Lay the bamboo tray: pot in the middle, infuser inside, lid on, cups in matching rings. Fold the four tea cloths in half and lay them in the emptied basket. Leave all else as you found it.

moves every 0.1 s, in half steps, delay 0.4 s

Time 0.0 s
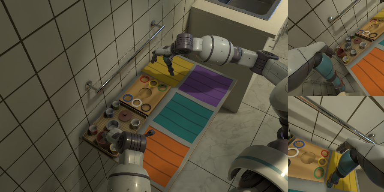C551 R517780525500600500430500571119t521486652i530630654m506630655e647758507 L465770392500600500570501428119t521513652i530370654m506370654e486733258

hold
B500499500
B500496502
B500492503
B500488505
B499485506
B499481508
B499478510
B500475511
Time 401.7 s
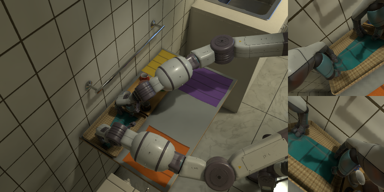C551 R465816470500600500409500541035t521530653i530586655m506586654e590738512 L444812425500600500576500435031t522467653i530416655m506416655e565764361

Ri500501500
Rt500498501 L500500500
L500496500
Rt500498500 L500490502
L500482502500502500500
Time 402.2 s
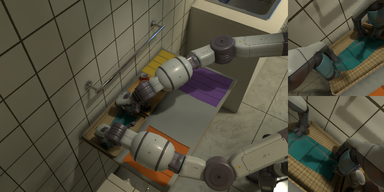C551 R465816470500600500409500541026t522536652i529581654m506583654e590738512 L444812425500600500576500436037t521471653i530414655m506413655e565764361

L502476502
Ri500500501 L504474501500502500500
L507474503502504500500
L507474503502504502500
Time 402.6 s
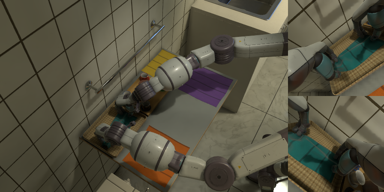C551 R465816470500600500409500541028t522534653i529582654m506583654e590738512 L444811425500600500576500435037t521471653i530413655m506413655e565764361

L506476501e500490486
L506480501500502500500
L504482501
L502490502502502500500
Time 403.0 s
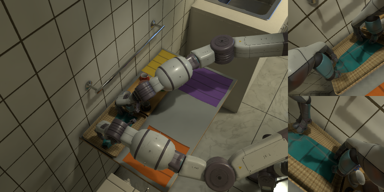C551 R465816470500600500409500541028t522534653i529582655m506583654e590738512 L445805426499600501575501433037t521471653i530413655m506413655e565762360

Rt500499501 L500494502
L500498500
hold
Rm500499501
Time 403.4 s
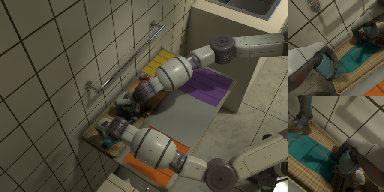C551 R465816470500600500409500541028t522534653i529582655m506583654e590738512 L446801426499600501574501433037t521471653i530413655m506413655e565761357

hold
Rm500499500
R500496500 L494498499
R500488500i500501500m500501500 L485498496
R497476496t500498500i500502500m500502500 L475496494500502500500
R495470491502498500500 L466494491498502500500
R491470483502494502500 L460494490
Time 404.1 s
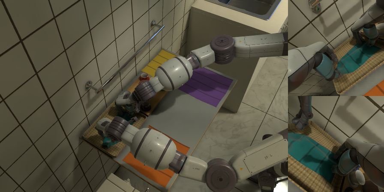C551 R465816470500600500409500541028t522534653i529582655m506582655e590738512 L446800426499600502574502432037t521471653i530413655m506413655e565761357

R487472478501490504500 L458496492500500502500
R484474474501490504500 L458500492
R484476472502490502500 L457500494500502502500
R484482472502488502500 L459500494
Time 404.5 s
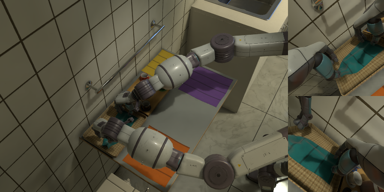C551 R464811470500600501408500540031t521532653i529584655m506584654e590735512 L441800425499600501573502432037t521471653i530413655m506413655e562758361

R484486474501488504500 L463502495
R487492480501490504500 L467502495500500502500
R489494481500492502500 L473500498
R492496487500494502500 L484500498498500502500
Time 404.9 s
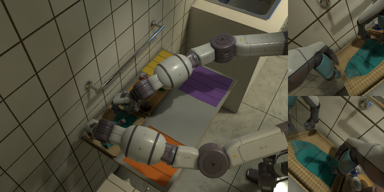C551 R461806464498600502406497534032t521531653i529584655m506584654e589732508 L432799423499600502572502431037t521471653i530413655m506413655e557751371

R495498493 L491500497
R497500494 L496500499
hold
hold
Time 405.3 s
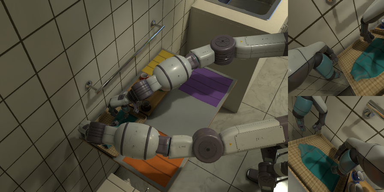C551 R458803459496600502404496526032t521531653i529584655m506584654e588732504 L425799422498600503572503431037t521471653i530413655m506413655e553742382

hold
R500500502 L506502501t500501500i500498500m500499500
R501500506 L514504502
R503500508500502500500 L525508502500498500500
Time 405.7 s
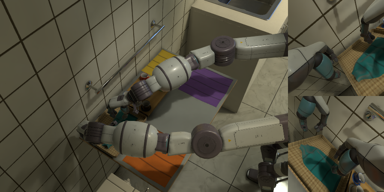C551 R457803458495600502403495525032t521531653i529584655m506584654e588732502 L424799422498600502572503431037t521471653i530413655m506413655e552741384

R505498507500504500500 L535508503500496498500t500501500
R505498509500504500500 L543510504500496498500
R504498512498504500500 L543510506500496498500
R504500514498504500500 L543514506500494498500
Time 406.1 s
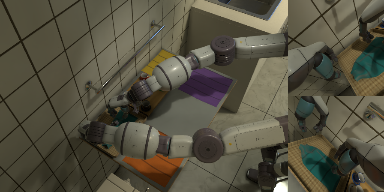C551 R457803459495600502403495525032t521531653i529584655m506584654e588732503 L426800422497600502572503431039t521472653i530412655m506412655e554744381

R506500511500504500500 L541518506500494498500e522528454
R506500511500504500500 L537526503500494498500
R506498511500504500500 L531530502
R504500512500504500500 L522534501502496498500
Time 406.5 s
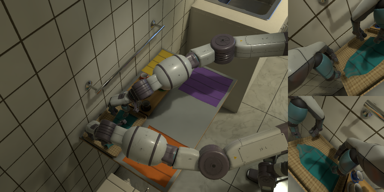C551 R458803461495600501404495528032t521531653i529584655m506584654e588731506 L435802423498600501575502433040t521472653i530411655m506412655e559754369

R503500510500504500500 L514534502
R503500508500504500500 L508532501500500498500
R503500506 L504528499
R503500504 L500518500
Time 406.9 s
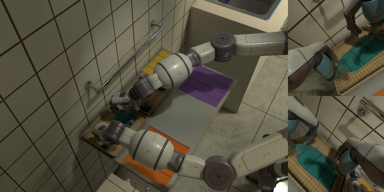C551 R460803463495600501405494531032t521531653i529584655m506584654e589731509 L442808424499600500577501436040t521472653i530411655m506412655e564761360

L500510500
R500500502500502500500 L500506500
L500506500m500499500
Li499500500
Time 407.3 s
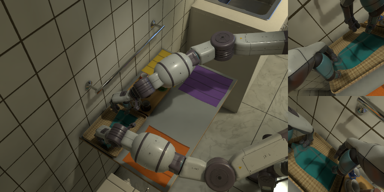C551 R460803465494600502406494533032t521531653i529584655m506584654e589731511 L444814424500600500578500437040t521472653i530412655m506412655e566764360

hold
Lt500499500i500501500m500500501
L500504500t500497500i500502500m500500501
L500502500t500499500i500501500
L500500500
